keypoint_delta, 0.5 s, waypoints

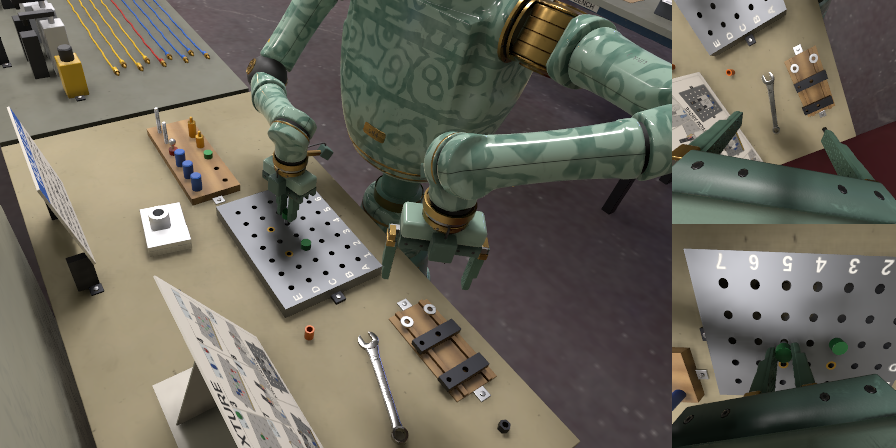R -30 757 810, -1 100 0, 74 1 -67, 20. L 194 575 500, 1 100 0, 99 -1 -10, 110. Base. Camera 1681, 7 69 72, 99 -10 0

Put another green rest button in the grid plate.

R501511500508501494493500507 L500500500 B500500500
